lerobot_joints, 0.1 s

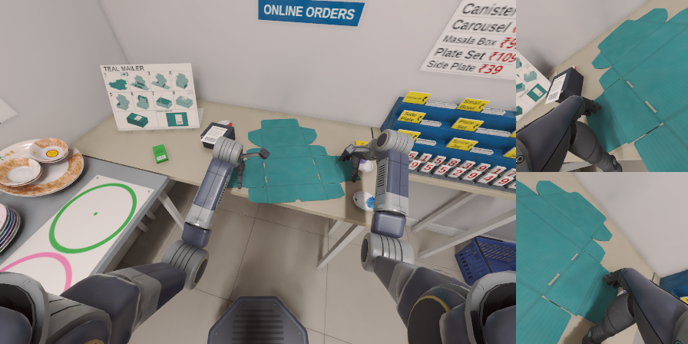R joints 29 42 -12 69 20 -80 -20, 602 -361 900, -9 -1 -100, 99 7 -9, 96, tips 15 -12 123, 21 106 124, 4 106 125, -13 107 122, -28 104 102. L joints -13 34 -8 81 -8 -85 23, 573 70 900, -9 -1 -100, -99 -6 9, 96, tips 15 12 123, 21 -106 124, 4 -106 125, -13 -107 122, -28 -104 102. Torso joints 613. Base. Head 0 50. Camera 111 -1 1469, 64 0 -77, 0 -100 0
{"right_j1.pos": 29.0, "right_j2.pos": 42.0, "right_j3.pos": -12.2, "right_j4.pos": 68.8, "right_j5.pos": 19.6, "right_j6.pos": -79.8, "right_j7.pos": -19.7, "right_grip.pos": 100, "right_thumb_x.pos": 14.9, "right_thumb_y.pos": -12.0, "right_thumb_z.pos": 123.1, "right_index_x.pos": 21.1, "right_index_y.pos": 105.7, "right_index_z.pos": 124.2, "right_middle_x.pos": 4.0, "right_middle_y.pos": 106.4, "right_middle_z.pos": 125.3, "right_ring_x.pos": -12.5, "right_ring_y.pos": 106.7, "right_ring_z.pos": 121.6, "right_little_x.pos": -28.2, "right_little_y.pos": 104.4, "right_little_z.pos": 102.2, "left_j1.pos": -13.2, "left_j2.pos": 34.4, "left_j3.pos": -7.6, "left_j4.pos": 80.6, "left_j5.pos": -8.3, "left_j6.pos": -85.4, "left_j7.pos": 22.8, "left_grip.pos": 100, "left_thumb_x.pos": 15.1, "left_thumb_y.pos": 12.0, "left_thumb_z.pos": 123.1, "left_index_x.pos": 21.1, "left_index_y.pos": -105.7, "left_index_z.pos": 124.2, "left_middle_x.pos": 4.0, "left_middle_y.pos": -106.2, "left_middle_z.pos": 125.3, "left_ring_x.pos": -12.5, "left_ring_y.pos": -106.9, "left_ring_z.pos": 121.5, "left_little_x.pos": -28.1, "left_little_y.pos": -104.4, "left_little_z.pos": 102.2, "t1.pos": 612.8, "forward.pos": 0.0, "left.pos": 0.0, "turn_left.pos": 0.0, "pan.pos": -0.1, "tilt.pos": 50.1}

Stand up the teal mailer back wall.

{"right_j1.pos": 28.9, "right_j2.pos": 41.1, "right_j3.pos": -12.3, "right_j4.pos": 68.0, "right_j5.pos": 19.4, "right_j6.pos": -78.0, "right_j7.pos": -20.2, "right_grip.pos": 100, "right_thumb_x.pos": 14.9, "right_thumb_y.pos": -12.0, "right_thumb_z.pos": 123.1, "right_index_x.pos": 21.1, "right_index_y.pos": 105.6, "right_index_z.pos": 124.3, "right_middle_x.pos": 3.9, "right_middle_y.pos": 106.3, "right_middle_z.pos": 125.3, "right_ring_x.pos": -12.6, "right_ring_y.pos": 106.7, "right_ring_z.pos": 121.6, "right_little_x.pos": -28.2, "right_little_y.pos": 104.3, "right_little_z.pos": 102.2, "left_j1.pos": -13.1, "left_j2.pos": 33.3, "left_j3.pos": -7.7, "left_j4.pos": 79.8, "left_j5.pos": -8.5, "left_j6.pos": -83.3, "left_j7.pos": 23.2, "left_grip.pos": 100, "left_thumb_x.pos": 15.1, "left_thumb_y.pos": 12.0, "left_thumb_z.pos": 123.1, "left_index_x.pos": 21.1, "left_index_y.pos": -105.7, "left_index_z.pos": 124.2, "left_middle_x.pos": 4.0, "left_middle_y.pos": -106.2, "left_middle_z.pos": 125.3, "left_ring_x.pos": -12.5, "left_ring_y.pos": -106.9, "left_ring_z.pos": 121.5, "left_little_x.pos": -28.1, "left_little_y.pos": -104.4, "left_little_z.pos": 102.2, "t1.pos": 612.9, "forward.pos": 0.0, "left.pos": 0.1, "turn_left.pos": 0.0, "pan.pos": -0.1, "tilt.pos": 50.1}
